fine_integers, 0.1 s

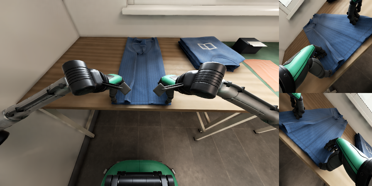R 458 -111 805, 2 0 -100, 97 24 2, 57, tips 15 11 125, 21 83 126, 4 83 126, -12 84 122, -27 86 109. L 465 96 802, 1 0 -100, -96 27 0, 58, tips 15 -10 124, 21 -83 125, 4 -83 125, -12 -84 122, -28 -86 109. Base. Head 0 36. Camera 210 0 1147, 60 0 -80, 0 -100 0
45796,-11051,80531,19361,24607,182,5743,1492,1064,12451,2101,8284,12561,363,8331,12559,-1245,8366,12172,-2719,8585,10901,46474,9590,80186,-18888,25025,-10,5781,1473,-1046,12411,2121,-8332,12513,445,-8322,12538,-1240,-8383,12179,-2773,-8552,10947,0,0,0,5,6281

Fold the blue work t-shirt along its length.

45819,-11049,79745,19360,24606,191,5736,1505,1062,12450,2095,8235,12561,367,8351,12563,-1237,8342,12175,-2709,8583,10902,46398,9652,79519,-18890,25023,-9,5785,1486,-1020,12412,2113,-8279,12514,447,-8342,12542,-1236,-8403,12180,-2771,-8547,10949,-22,-1,0,-20,6284
